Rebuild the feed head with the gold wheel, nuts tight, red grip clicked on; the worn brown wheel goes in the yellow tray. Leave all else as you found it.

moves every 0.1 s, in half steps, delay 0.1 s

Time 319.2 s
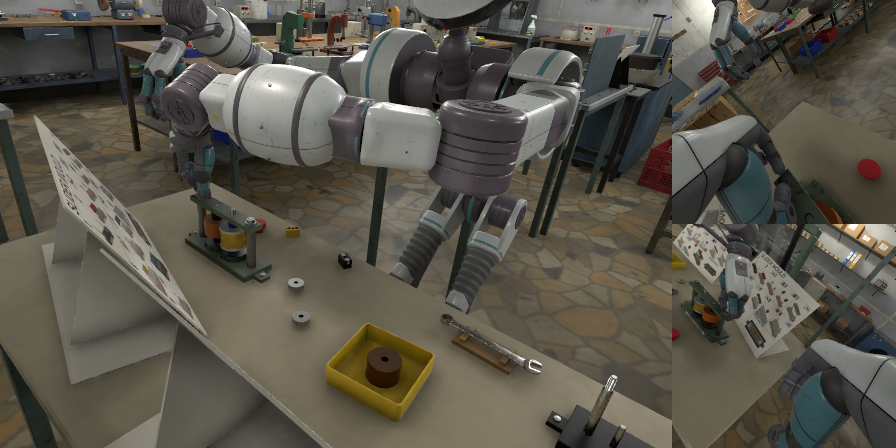C528 R400577535499600501463500407044t521526653i530590655m506590654e455571651 L436601461502600499560498420005t524460633i527423635m509445582e551546401

L504500501503434503500m500500507e538428485
L502500500501436504500m500501506
L502498500498436502500m500501505
L502500500500436502500
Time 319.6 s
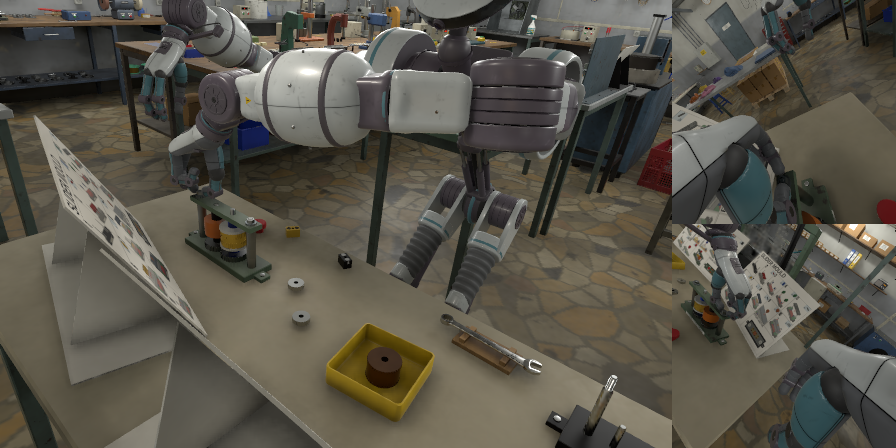C528 R400577535499600501463500407044t521526653i530590655m506590654e455571651 L437601461501600500591499458005t524460633i526423635m509445591e559531398

L502500500500438502500e500470508
L502500500498434502500e493524497
L502502500498426500500e481560496
Re500500500 L502500500498418500500e464578506
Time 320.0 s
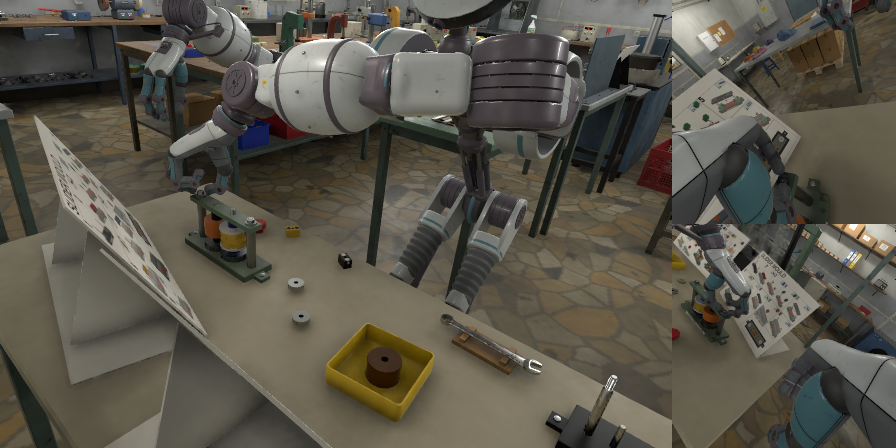C528 R400577536499600501463500407044t521526653i530590655m506590654e455571651 L438601461501600501599499512005t524460633i526423635m509446592e558529399

Re500496500 L500500502498410500500e446552525
L500500502496400501500
L501500506496396499500e418492564
Re500500500 L501498506496394499500e413472577
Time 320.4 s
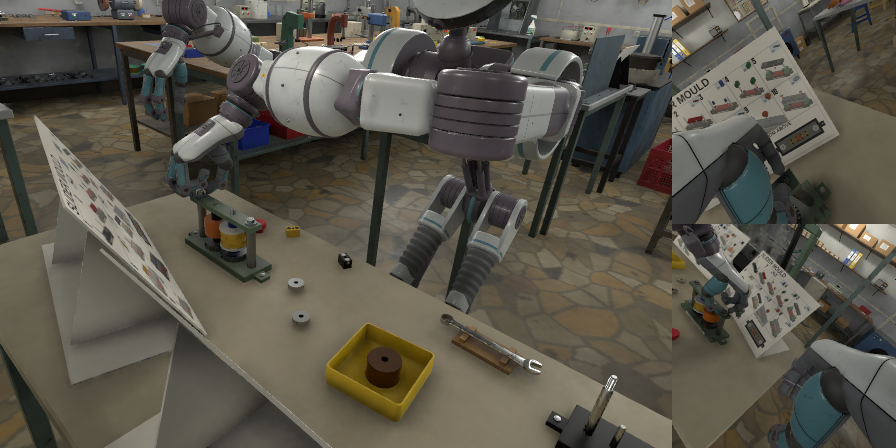C528 R400577535499600501463501407044t521526653i530590655m506590654e455570651 L438601461500600502568499573005t524460633i526423635m509446592e545535407

L501500504495394497500e415470585
Re503498503 L500498502495392497500e419480586
L499498504498392498500e423502585
L499498504497390497500e428512582
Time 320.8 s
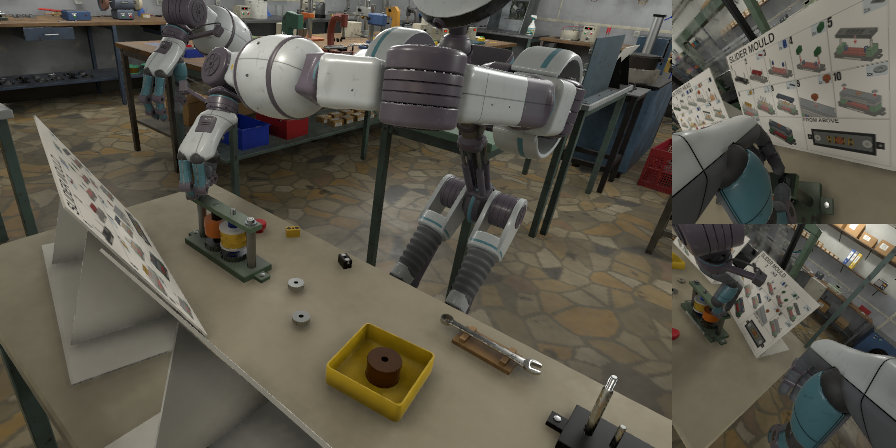C528 R400577536499600501463501407044t521526653i530590655m506590654e455570652 L438600462499600502496498600005t524460633i526423635m509446592e529532423

Re500506498 L499500504497388497500e440482588
L499498504497388497500e449450592
L499498504497408497500e463460574
L498494502500440498500e478476546
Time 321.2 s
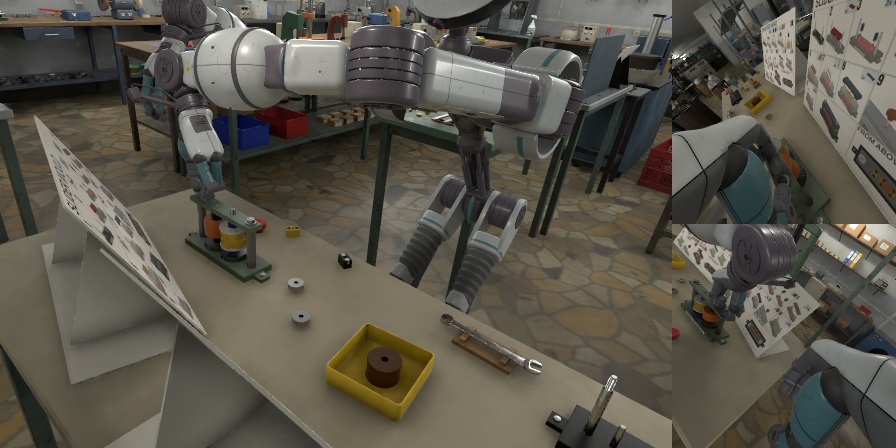C528 R400577536499600501463501407044t521526653i530590655m506590654e455570651 L438600462499600500432499573005t524460633i526423635m509446592e521529436

L500498500502462498500e485478534
L500500502502468498500e488442554
L500500502500468498500e489414578
L498496502500468500500e491416586
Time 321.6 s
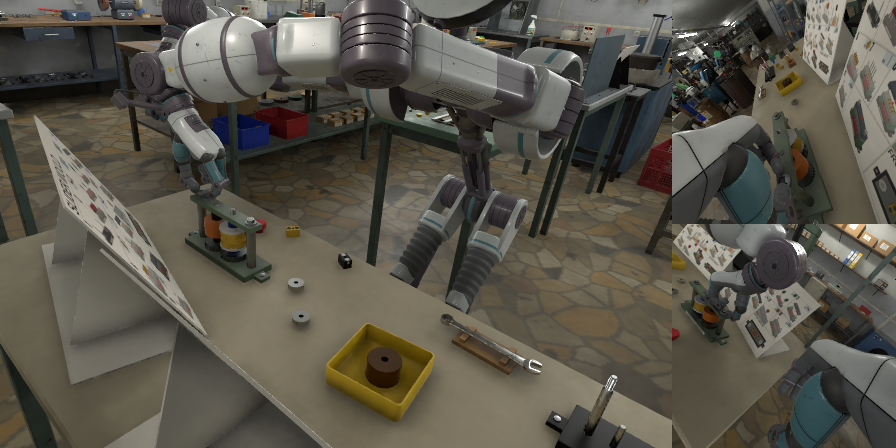C528 R400577535499600501463501407044t521526653i530590655m506590654e455570651 L438601463500600501413500550005t524460633i526423635m509446592e517521446

L498494500500476500500e493446567
L500496498500488500500
hold
hold
